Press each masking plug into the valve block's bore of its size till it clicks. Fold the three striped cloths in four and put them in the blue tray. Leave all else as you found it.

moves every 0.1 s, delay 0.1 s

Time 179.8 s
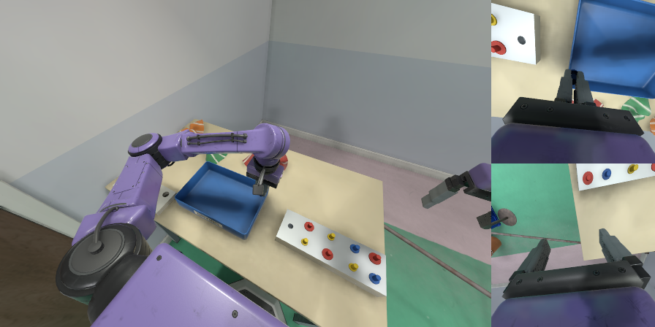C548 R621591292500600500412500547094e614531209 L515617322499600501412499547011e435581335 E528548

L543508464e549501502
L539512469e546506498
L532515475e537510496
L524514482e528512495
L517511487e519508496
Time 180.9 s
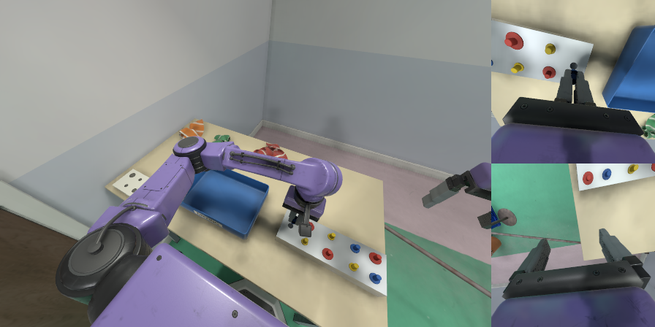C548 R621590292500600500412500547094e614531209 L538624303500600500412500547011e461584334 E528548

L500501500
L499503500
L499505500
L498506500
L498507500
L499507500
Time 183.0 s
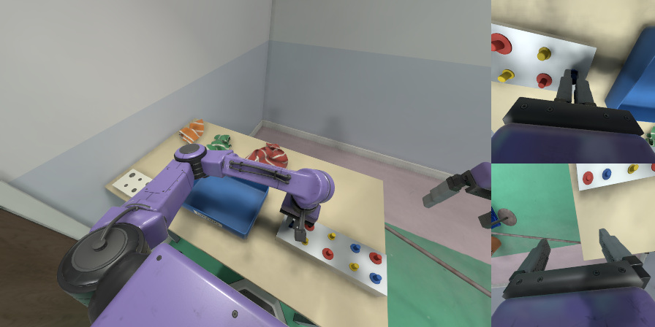C548 R621590292500600500412500547094e614530209 L537633303500600500412500547011e460590334 E528548

hold
hold
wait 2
L500501500
L500502500
L500504500
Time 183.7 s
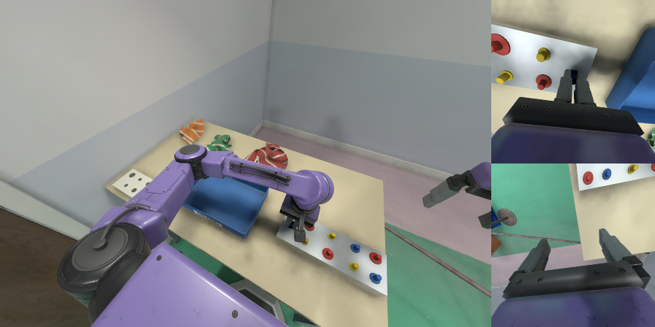C548 R621590292500600500412500547094e614530209 L537634303500600500412500547011e460590333 E528548

L500504500
L499504500
L499503500
L499504500
L500506500
L500507500
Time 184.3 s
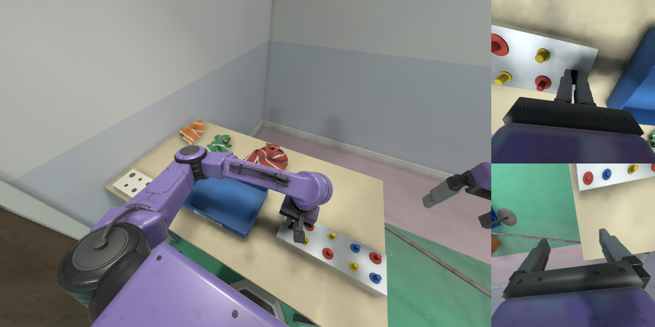C548 R621590292500600500412500547094e614530209 L537635303500600500412500547011e460591333 E528548

L500508500
L499509500499500500500
L499510500e498511497
L499511500
L499512500
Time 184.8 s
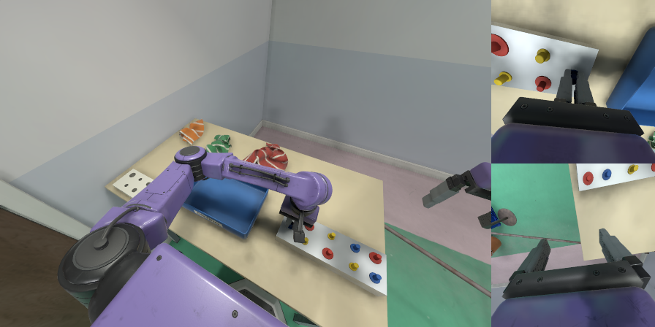C548 R621590292500600500412500547094e614531209 L537635303500600500412500547011e460592334 E528548

L499513500
L499514500
L499516500
L499517500
R501501502 L500501501
hold
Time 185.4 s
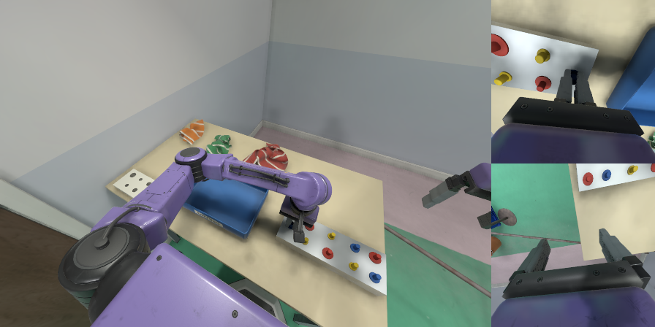C548 R621590293500600500412500547094e615531210 L538636304501600500412500547011e460593334 E528548

hold
hold
hold
L500501501500500500500
L499500501
hold
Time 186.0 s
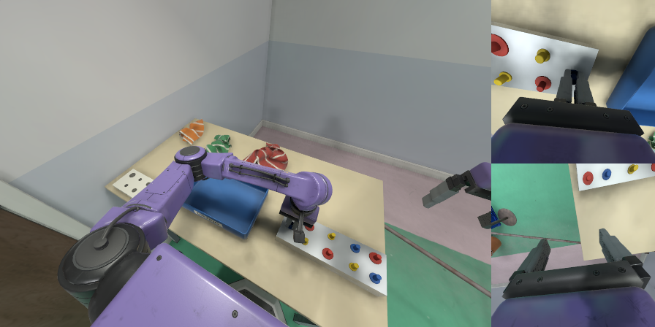C548 R621590292500600500412500547094e614531209 L537635303500600500412500547011e460592333 E528548

L499499500
L499498500
hold
hold
hold
hold
hold
hold
L499500500
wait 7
L500500500500500500515
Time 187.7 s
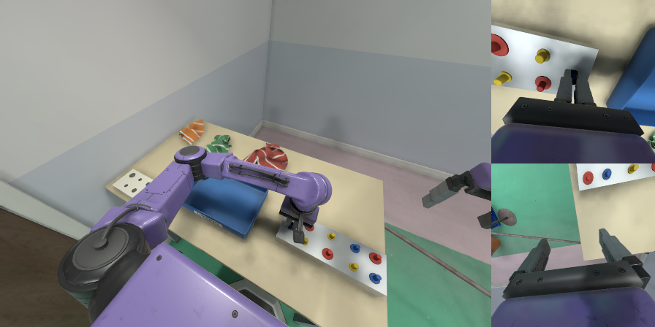C548 R621590292500600500412500547094e614531209 L537635303500600500412500547011e459591333 E528548

hold
hold
hold
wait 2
L499498500
L499488500
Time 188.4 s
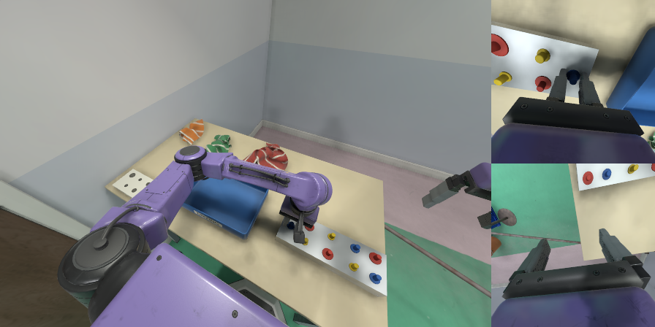C548 R621590292500600500412500547094e614531209 L537635303500600500412500547026e460591333 E528548

L499476501500500501504
L497463504500501501500e500474505
L493456508500502501504e496471505
L486455515500502500500e487472505
L480459522500502500504e478474505
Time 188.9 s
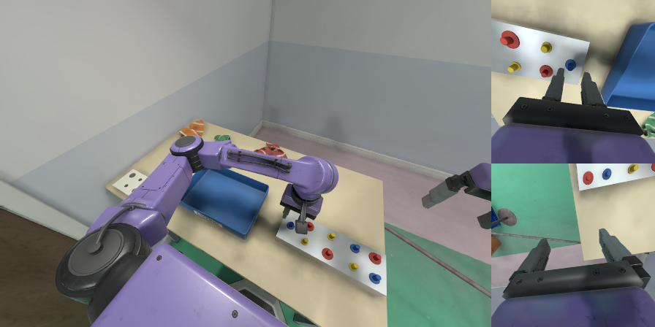C548 R621590292500600500412500547094e614531209 L536622305500600500413500549034e459583335 E528548

L474465528500502500500e470479504
L471471531500502500500e465483503
L473479529500502500500e469489501
L478485523e476493499
L487492514500501501500
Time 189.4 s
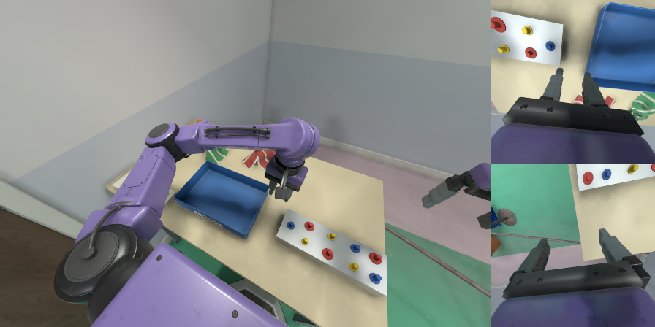C548 R621590292500600500412500547094e614531209 L524608317501600500414500551038e446574336 E528548

hold
L499500502
hold
L500500500
B501500501
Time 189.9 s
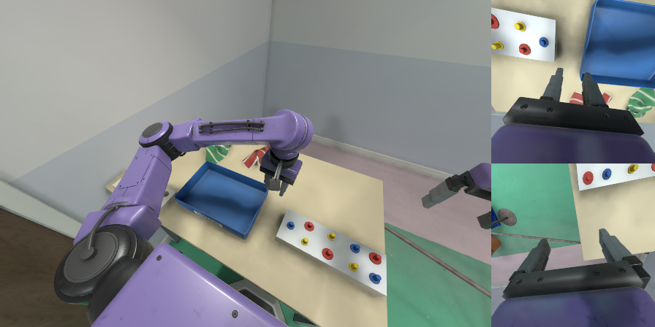C548 R621590292500600500412500547094e614531209 L522607320500600500414500552038e443573336 E528548

B508500507
B519500516
B526501522
B521500518
hold
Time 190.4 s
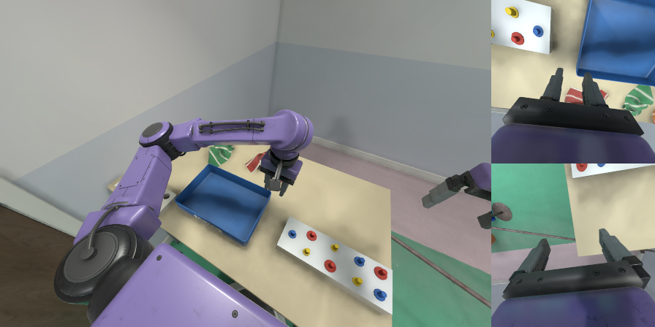C548 R621590292500600500412500547094e613531206 L522607320499600500414499552038e443573335 E528548

hold
hold
hold
hold
hold
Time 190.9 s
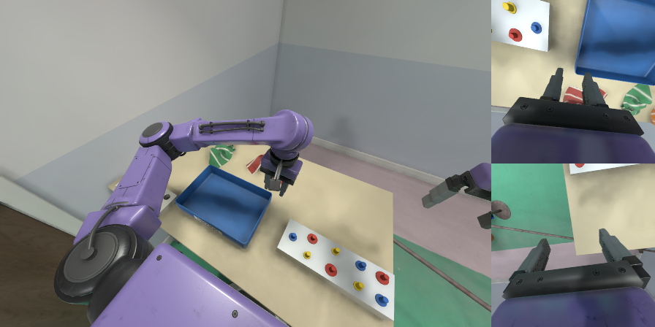C548 R621590293500600500412500547094e615531210 L522606320500600501414499552038e443573337 E528548

hold
hold
hold
hold
hold
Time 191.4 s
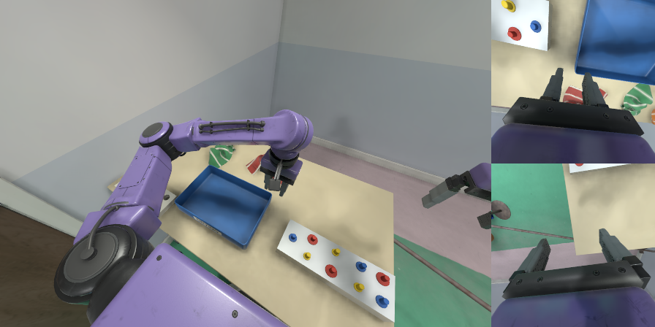C548 R621590292500600500412500547094e614531209 L522607320500600500414499552038e443573337 E528548

E493498
E471495
E440490
E416487
E411486
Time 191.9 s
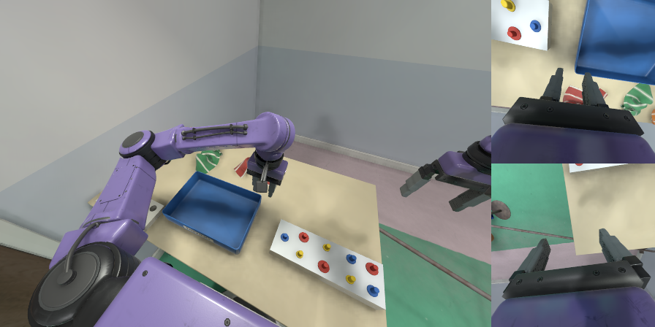C547 R611591309500600500406500534094e616531225 L509607322500600500408500539038e428574327 E520547

E430489
hold
hold
hold
hold
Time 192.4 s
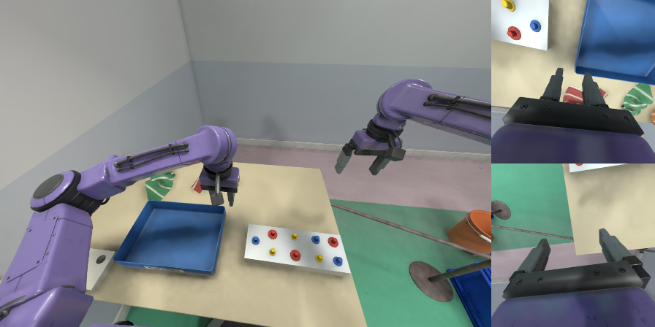C544 R583592337500600500400500506094e613532258 L483608320500600500401500511038e404575302 E503544

hold
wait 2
R493501501 L496500503
R485503503500499500494 L492500508500500500503
R473506506500498500500 L485501513
R464508508500497500495 L481501518500500500504
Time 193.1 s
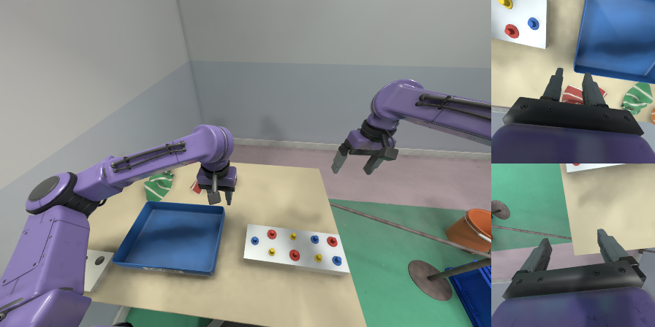C544 R580592338500600500400500505088e611531260 L480608322499600500401499511038e402575301 E503544

R454509510500497500500e479494522 L475501523e487507492
R448511511500496500494e475495526 L472501526500500500506e487508492
R444512512500496500500e471496528 L470502528e487508491
R443513513500496501495e468497528 L469502529e489507492
R443513513500496501500e466499528 L469501529
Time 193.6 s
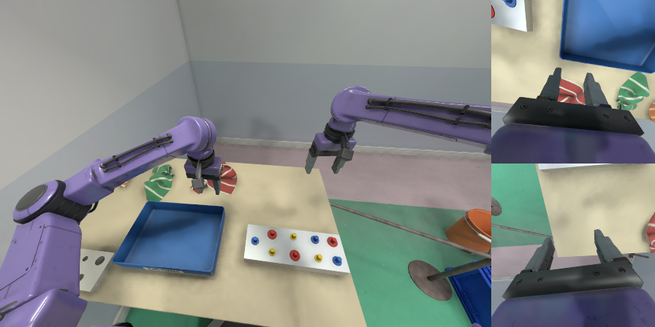C544 R558597342501600500400501499072e601529270 L469609333500600500401500511044e397577298 E503544

R443512513501496501495e464502527 L469501528
R443512513501496500500e462504526 L470501528
R443512512501496500494e460506525 L470502528501500500503
R443512512500496501500e459508525 L470502529
R443513513500496501495e458511523 L469502529
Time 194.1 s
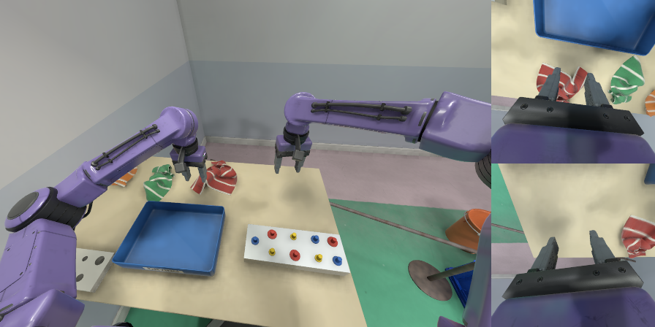C544 R533603348501600500400501493061e584529282 L455609346500600500401500511047e394580295 E503544

R443512513501496501500e456514522 L470502528500500500500e498497498
R444512513501496500496e455517519 L470501528
R449510512501496500500 L473500525
R456509510501497501500 L476501522501500500503
R466507508501497501500 L482501517
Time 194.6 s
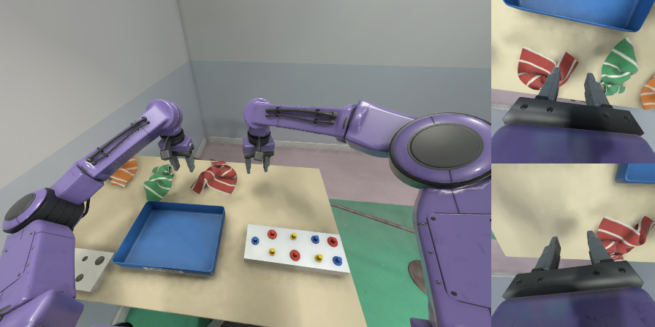C544 R508608354501600500401501487052e564536292 L442610358500600500401500511047e393580294 E503544

R476505506 L487501512
R487503503 L494500506
R495501501500500500497
hold
R500500500500500500500
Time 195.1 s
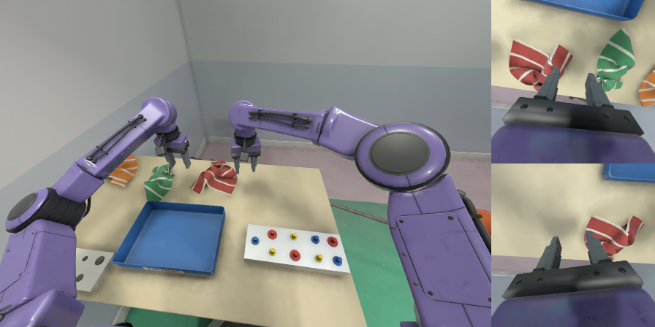C544 R499610356500600500401500485049e555540294 L437610362500600500401500511050e394580295 E503544

R500500500
hold
hold
L502503500500502500500
L505507499500505500496
L509513498500508500500
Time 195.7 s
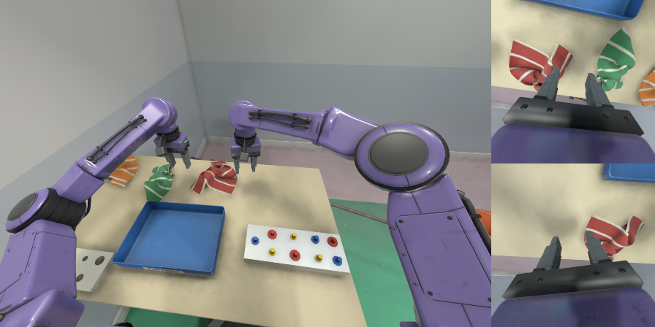C544 R499610356500600500401500485049e555540294 L438611362500600500401500512050e393580295 E503544

L511518497500511500494
L513525496500514500500
L514530496500516500496e505521500
L514533496500518500500e506525499
L512535496500518500497e507526499
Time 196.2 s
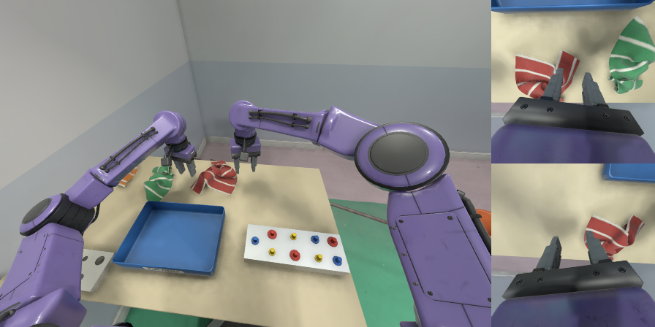C544 R499610356500600500401500485049e555540294 L443621361500600500405500532038e395586295 E503544

L510537497500517500500e506525497
L508537498500514500500e505523496
L506535498500511500500e505521496
L504531499500508500500
L503524499500505500500
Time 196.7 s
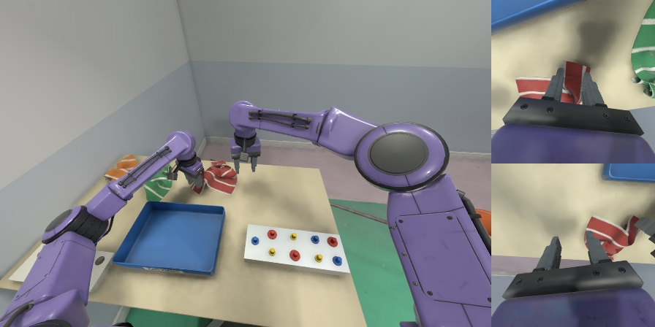C544 R499611356500600500401500485049e555540294 L447638360500600500415500553035e397597294 E503544

L502517500501503500500
L501510500
hold
hold
hold
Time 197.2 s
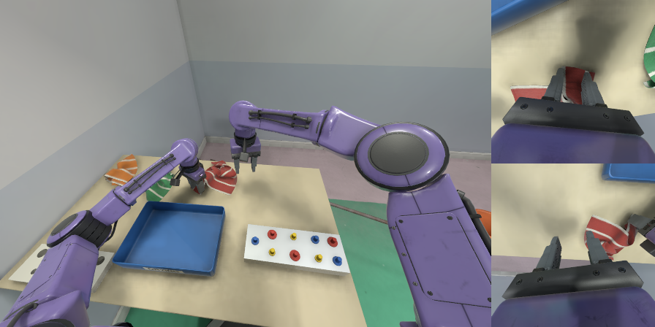C544 R499610356500600500401500485049e555540294 L447644360500600500417500556035e398601293 E503544

L499503500
L498506500
L498506500
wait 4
L500501500
L500502500
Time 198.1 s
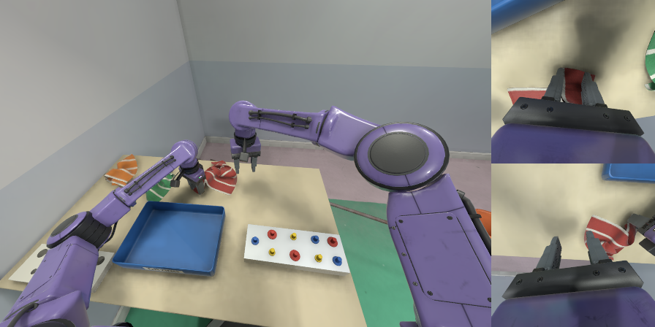C544 R499610356500600500401500485049e555540294 L447646360500600500417500556035e398602292 E503544

L501504500
L501504500
L500504500
L500504500
hold
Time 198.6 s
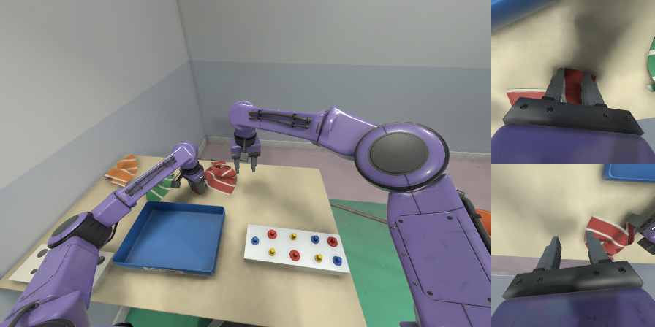C544 R499610356500600500401500485049e555540294 L447647360500600501417500556035e398602292 E503544

hold
L500503500
R500500501 L500504500499500500495
hold
hold
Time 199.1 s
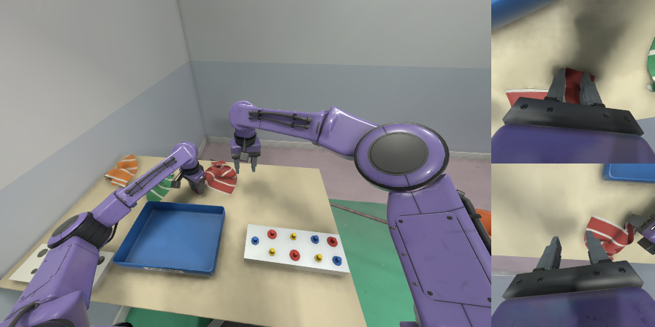C544 R499610356500600500401500485049e555540295 L447647360500600501417499556030e398602292 E503544

L500503499
L500503499499500500496
hold
L501503500499501500496
hold
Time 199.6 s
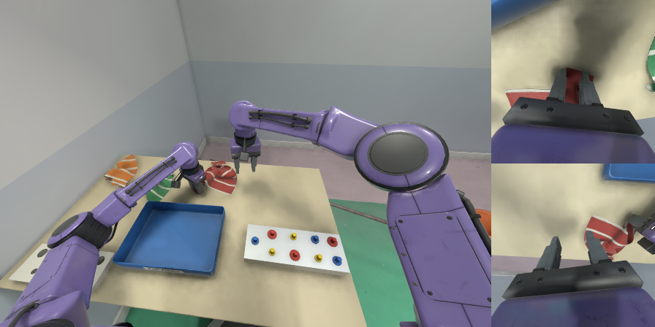C544 R499610356500600500401500485049e554540295 L447647360499600501417499556023e398602292 E503544

L501503500499500499496
hold
L500503499499500500497
hold
L500504499499500500497
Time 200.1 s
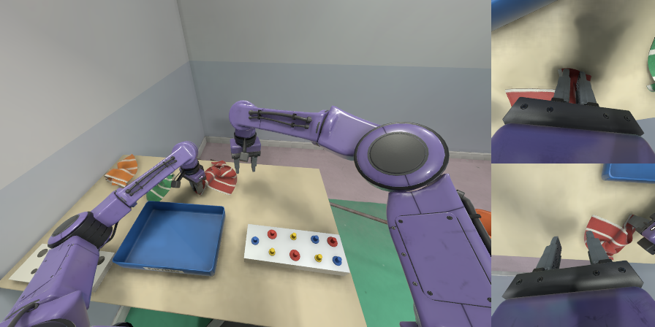C544 R499610356500600500401500485049e555540295 L447647360500600500417500556017e398602293 E503544

hold
L500503499500500500497
hold
L501503499499500500497
hold
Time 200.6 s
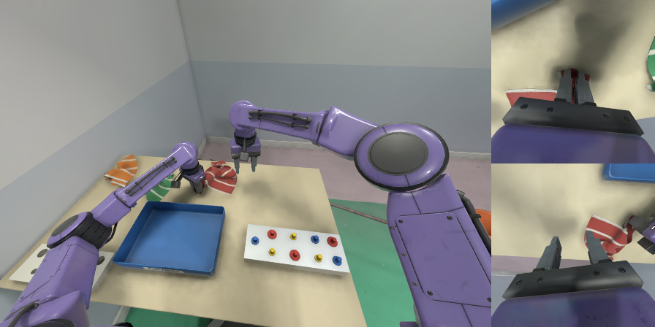C544 R499610356500600500401500485049e554540295 L447647360500600501417499556008e398602292 E503544

L501503500499500500497
hold
L500504500499501500507
hold
L500503500
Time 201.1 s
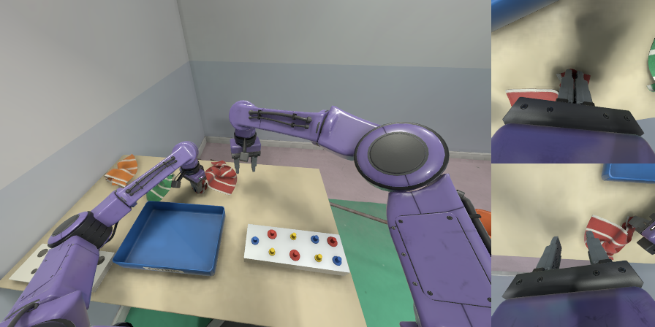C544 R499610356500600500401500485049e554540295 L447647360500600500417500556008e398602293 E503544

L500503500500500500497
hold
L500503499500500500505
hold
hold
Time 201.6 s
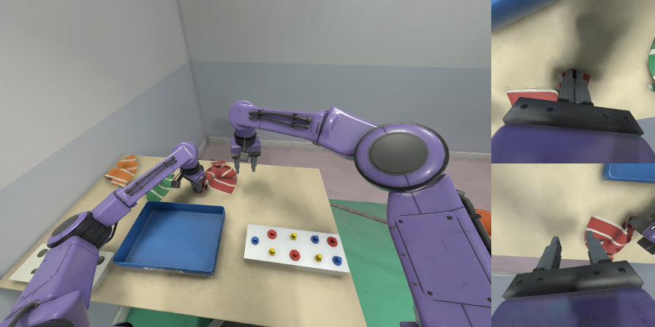C544 R499610356500600500401500485049e554540295 L447647360500600501418499557006e398602293 E503544

L499504500499500500495
hold
hold
L500503500
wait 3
L500504500
hold
hold
L499499500
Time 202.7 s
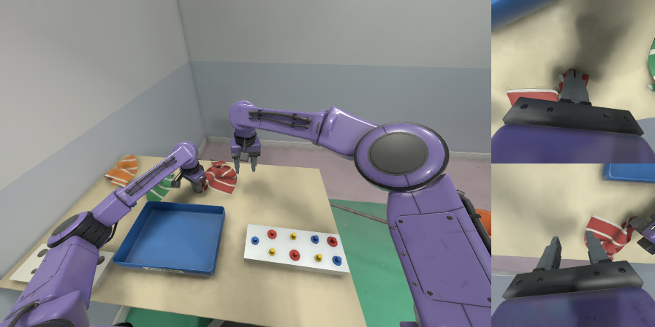C544 R499610356500600500401500485049e554540295 L447647360500600501417500557001e398602293 E503544

L498496499499501500500
L496491498499503500500
L494486497499505500500
L492481496500508500500
L489479496500512500500
